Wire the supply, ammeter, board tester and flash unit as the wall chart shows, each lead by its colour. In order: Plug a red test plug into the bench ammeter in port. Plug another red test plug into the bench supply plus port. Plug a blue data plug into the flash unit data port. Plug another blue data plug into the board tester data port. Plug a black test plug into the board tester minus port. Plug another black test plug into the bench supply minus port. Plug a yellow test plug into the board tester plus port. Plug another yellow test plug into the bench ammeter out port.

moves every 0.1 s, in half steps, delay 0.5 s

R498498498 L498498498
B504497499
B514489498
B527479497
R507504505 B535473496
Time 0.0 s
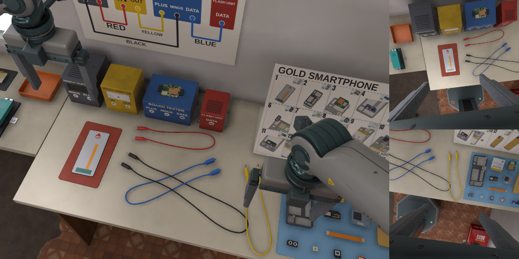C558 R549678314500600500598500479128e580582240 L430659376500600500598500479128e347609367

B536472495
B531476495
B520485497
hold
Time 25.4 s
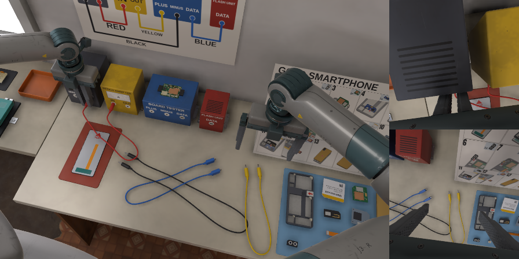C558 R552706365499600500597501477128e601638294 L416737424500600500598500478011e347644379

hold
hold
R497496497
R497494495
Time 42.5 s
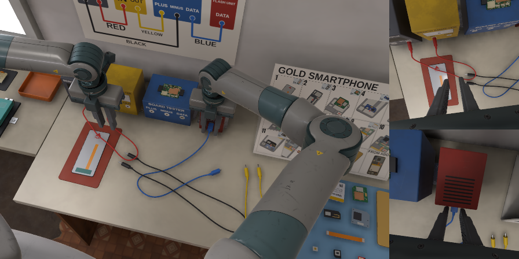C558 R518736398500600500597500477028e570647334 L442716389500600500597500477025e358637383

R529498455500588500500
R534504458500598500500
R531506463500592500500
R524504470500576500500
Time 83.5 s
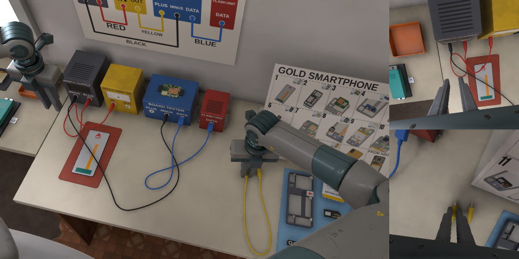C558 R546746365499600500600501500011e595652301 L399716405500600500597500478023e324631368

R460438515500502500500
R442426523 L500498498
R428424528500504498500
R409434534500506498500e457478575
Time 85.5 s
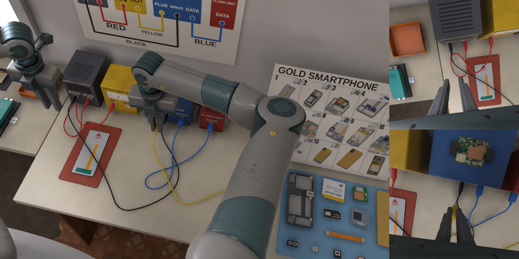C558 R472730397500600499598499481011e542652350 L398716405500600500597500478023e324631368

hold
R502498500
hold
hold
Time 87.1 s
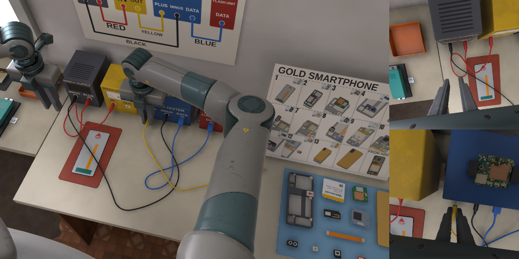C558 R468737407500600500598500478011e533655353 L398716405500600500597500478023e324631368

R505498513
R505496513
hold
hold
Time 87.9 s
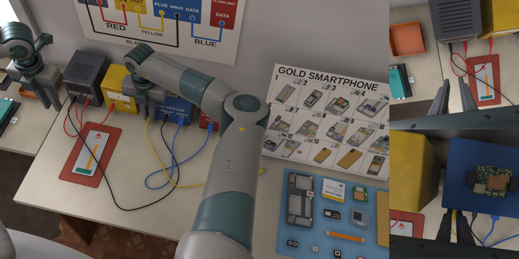C558 R469737411500600499598500478011e530655353 L398716405500600500597500478023e324631368

R507498525
R507498521
hold
hold
hold
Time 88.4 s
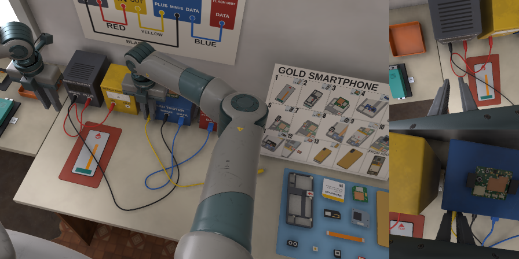C558 R469737412500600498598500478011e529655354 L398716405500600501597500478023e324631368

R504498509
R502498502
R501498496
R500496492
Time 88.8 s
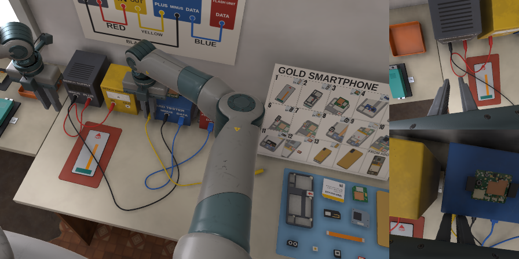C558 R469737412500600497598500478011e528655354 L398716405500600501597500478023e324631368

R500496492
hold
hold
hold
hold
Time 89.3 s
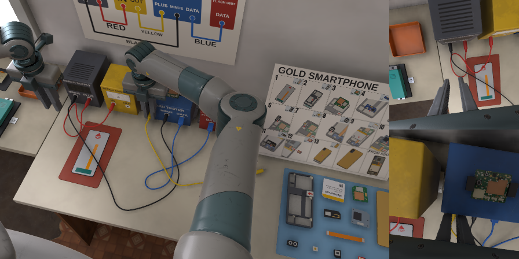C558 R469737412500600499598500478011e530654354 L399716406500600500597500478023e324631368

R500496492500500500512
R501496494
hold
hold
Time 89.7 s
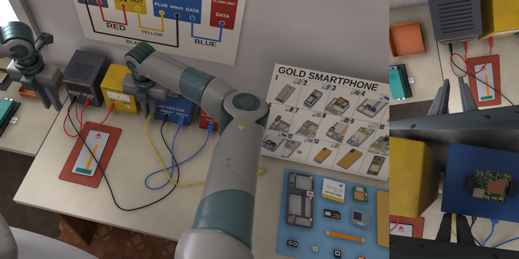C558 R469737412500600500598500478011e530654354 L398716406500600500597500478023e324631368

hold
R500498500
R502494500
R501480494
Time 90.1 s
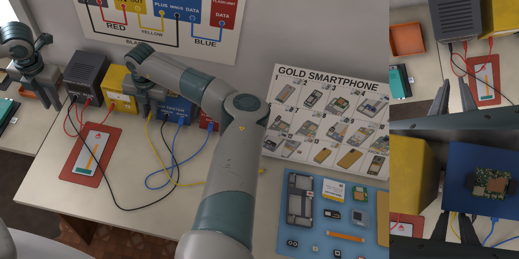C558 R469737412500600500598500478023e530654353 L398716405500600501597500478023e324631368

R502464483500502500500
R521452465500510500500
R548448449500520500500
R588454442500534500500
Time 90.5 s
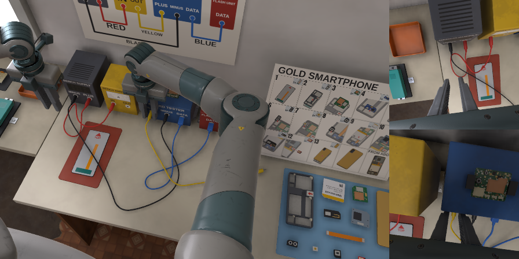C558 R469737412500600500598500478023e530654354 L398716405500600500597500478023e324631368

R617460444498544500500
R638472446498550500500
R644480446498554500500
R643490444498554500500
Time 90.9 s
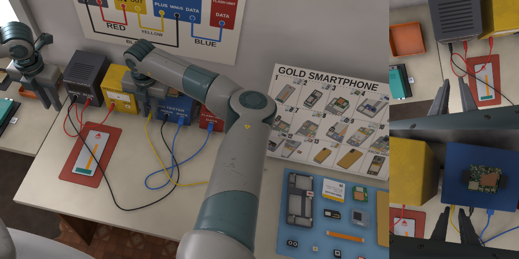C558 R472729407500600501596500473023e537651352 L398716405500600500597500478023e324631368

R643496444498554500500
R642504445498554500500
R642512447498554500500
R640524447500552500500
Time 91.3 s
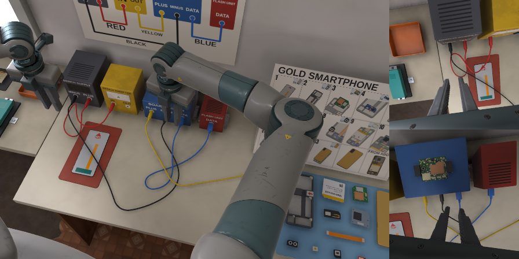C558 R495724398500600501584500446023e560648342 L399716405500600500597500478023e324631368

R634532448500550498500
R613532457500542498500
R585526467500532500500
R549514481500518500500
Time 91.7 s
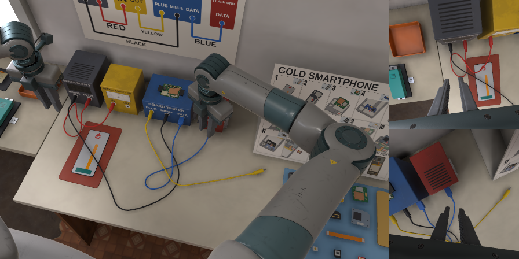C558 R521724388500600500560501420023e579648326 L399716405500600500597500478023e324631368

hold
hold
hold
hold
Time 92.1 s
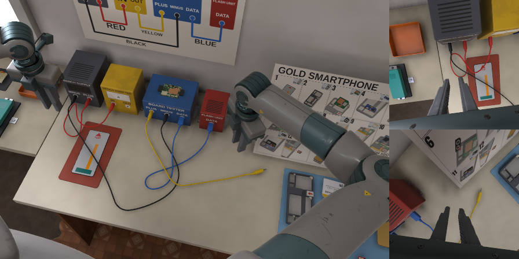C558 R542730380500600500536501407023e591649310 L399716405500600500597500478023e324631368

hold
hold
R498498498
hold
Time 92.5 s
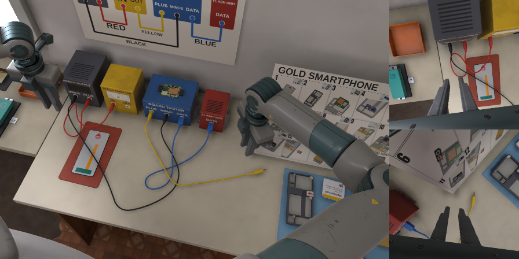C558 R545731379500600500533500406023e592650309 L399716405500600500597500478023e324631368

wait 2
R508506488
R515516476
R530528461
R540538450500498500500
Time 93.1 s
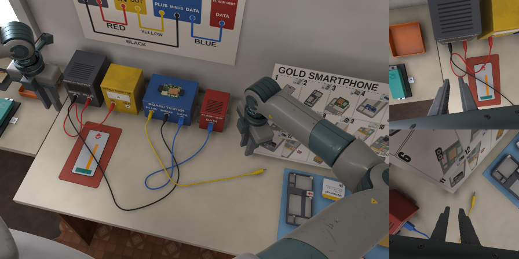C558 R545731379500600500533500406023e592650309 L399716405500600500597500478023e324631368

R544542449
R539544455
R526542470
R513538483
R503530493
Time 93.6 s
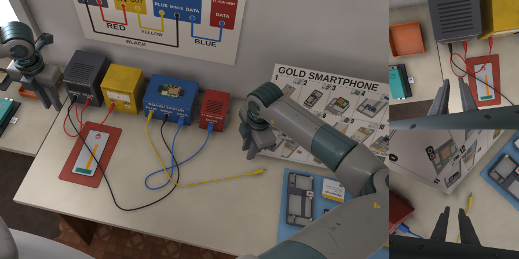C558 R548734375500600500533500406023e595651303 L399716405500600500597500478023e324631368

R499520496
R500510498
hold
hold
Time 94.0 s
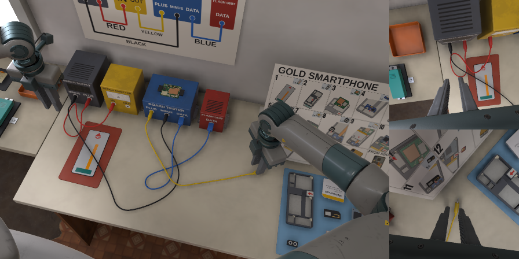C558 R555743367500600500534500406023e597653297 L399716405500600500597500478023e324631368

hold
R500498498500500500477
hold
hold
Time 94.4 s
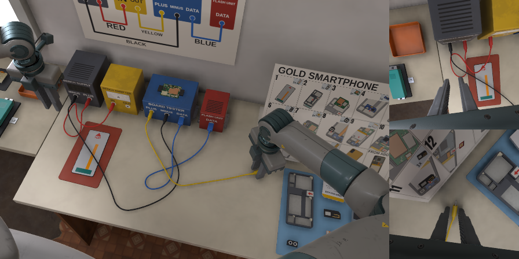C558 R555746367500600500534500406023e597655297 L399716405500600500597500478023e324631368

hold
R498492500
R494484501e498488511
R482466504500496500500
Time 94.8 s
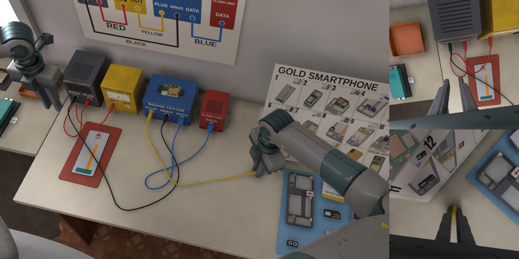C558 R555746367500600500534500406011e597655297 L399716405500600500597500478023e324631368

R465444510500494500500
R446430514500490500500
R429424522500486500500
R412432527500480500500
R395446533498476500500
R381458538500472500500
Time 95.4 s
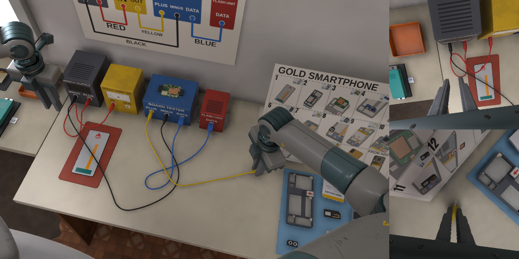C558 R552741368500600500536500407011e597652298 L399716405500600500597500478023e324631368

R374466540500470500500
R370470540500468500500
R369480539500468500500
R369488539500466500500e407498592
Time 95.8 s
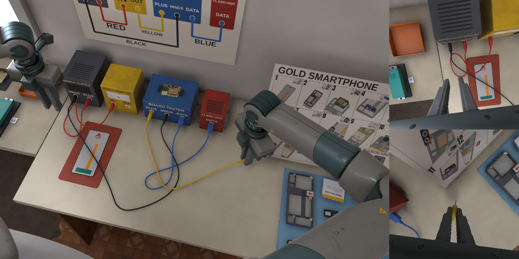C558 R537729373500600500546500411011e592649309 L399716405500600500597500478023e324631368

R370494540500466502500
R368496543502466502500
R368498541502468502500
R370502540502468502500
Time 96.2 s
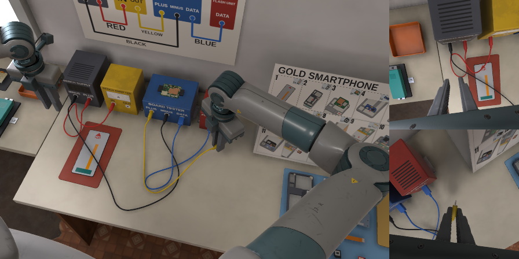C558 R517724380500600500561500420011e578649326 L399716405500600500597500478023e324631368

R370508540502468502500
R372518540502468500500
R372526540502468500500
R380530540502468502500
